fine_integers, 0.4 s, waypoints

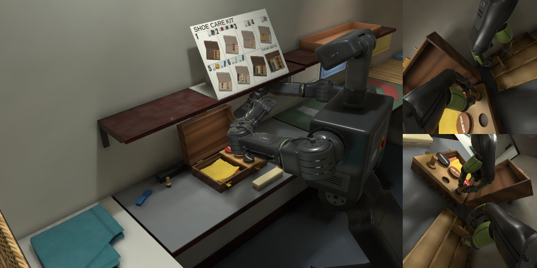R 583 -273 65, 18 2 -98, 21 98 5, 28, tips 15 25 125, 23 69 125, 6 69 125, -10 41 66, -21 39 59. L 528 -157 80, 5 10 -99, -100 2 -5, 5, tips 16 -36 124, 24 -57 125, 7 -54 125, -10 -43 56, -22 -42 51. Base. Camera -245 1056 913, 56 -68 -48, -79 -60 -6
58255,-27279,6515,3245,29460,535,2844,1492,2524,12456,2349,6858,12505,596,6877,12524,-988,4053,6595,-2148,3895,5946,52808,-15668,8015,-21257,21624,533,471,1555,-3598,12404,2409,-5716,12529,675,-5423,12509,-1029,-4282,5610,-2207,-4192,5063,0,0,0

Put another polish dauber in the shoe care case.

58247,-27278,6505,3244,29461,530,2839,1505,2489,12450,2347,6864,12503,594,6896,12532,-988,4080,6622,-2127,3892,5955,52892,-15562,7917,-21257,21619,527,0,1725,-5074,11911,2098,-4714,12114,648,-4940,12296,-1062,-4225,5597,-2170,-4193,5051,1,1,0
